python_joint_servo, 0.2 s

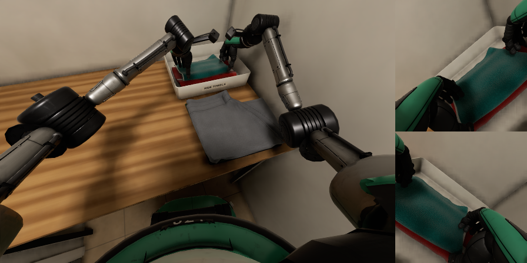R joints 61 18 -17 65 34 -72 -5, 718 -216 74, 5 9 -99, 97 25 7, 52, tips 15 13 125, 21 81 125, 4 81 125, -13 81 121, -27 83 109. L joints 78 5 -63 65 27 -74 57, 682 -33 76, 7 -6 -100, -100 -6 -7, 53, tips 15 -13 124, 21 -80 126, 4 -81 125, -12 -81 122, -27 -83 109. Torso joints 201. Base. Head -7 49. Camera 151 -9 432, 51 -8 -86, -12 -99 2
right.servo_j([1.073, 0.311, -0.297, 1.137, 0.602, -1.248, -0.093])
right.gripper.move(0.052)
right.move_thumb(0.015, 0.013, 0.125)
right.move_index(0.021, 0.081, 0.125)
right.move_middle(0.004, 0.081, 0.125)
right.move_ring(-0.013, 0.081, 0.121)
right.move_little(-0.027, 0.083, 0.109)
left.servo_j([1.360, 0.096, -1.103, 1.127, 0.479, -1.288, 0.993])
left.gripper.move(0.053)
left.move_thumb(0.015, -0.013, 0.124)
left.move_index(0.021, -0.080, 0.126)
left.move_middle(0.004, -0.081, 0.125)
left.move_ring(-0.012, -0.081, 0.122)
left.move_little(-0.027, -0.083, 0.109)
torso.move(0.201)
base.move(0.000, 0.000, 0.000)
head.move(-0.119, 0.851)

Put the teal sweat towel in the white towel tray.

right.servo_j([1.063, 0.311, -0.297, 1.137, 0.601, -1.240, -0.095])
right.move_index(0.021, 0.080, 0.125)
right.move_ring(-0.013, 0.082, 0.121)
left.servo_j([1.352, 0.092, -1.107, 1.118, 0.471, -1.277, 0.997])
left.move_index(0.021, -0.081, 0.126)
left.move_ring(-0.012, -0.082, 0.122)
left.move_little(-0.027, -0.084, 0.109)
